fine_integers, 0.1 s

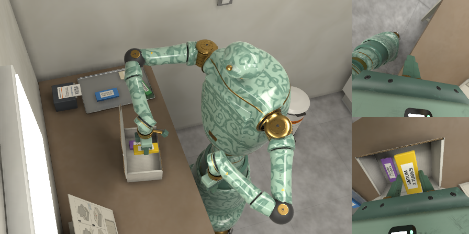R 445 -113 132, 0 0 -100, 42 91 0, 43. L 318 223 150, 1 9 -100, 100 0 1, 0. Base. Camera 936 701 1705, -36 -46 -81, -83 56 5
44550,-11289,13200,6780,30657,-63,4313,31832,22338,15041,-21783,-21813,-1090,0,0,0,0

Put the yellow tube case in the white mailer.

46370,-8003,12753,7193,30500,88,3733,31820,22339,15040,-21786,-21837,-1062,0,-2,-5,-1
